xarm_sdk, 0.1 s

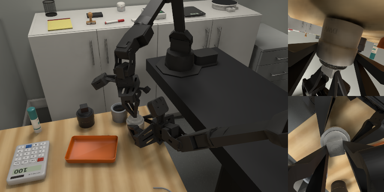R 390 -158 82, -6 15 -99, 41 90 11, 25. L 385 -150 47, 36 -90 -25, 93 37 1, 58. Camera 576 430 573, -29 -77 -57, -94 35 0
right.set_servo_cartesian([389.5, -158.4, 81.9, 173.8, -6.7, 156.2])
right.set_gripper_position(316)
left.set_servo_cartesian([385.4, -149.6, 46.8, 176.7, 75.4, 108.7])
left.set_gripper_position(751)

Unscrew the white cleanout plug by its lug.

right.set_servo_cartesian([389.5, -158.2, 82.2, 171.5, -3.6, 180.0])
right.set_gripper_position(261)
left.set_servo_cartesian([385.3, -149.8, 46.9, 176.6, 75.4, 108.6])
left.set_gripper_position(700)
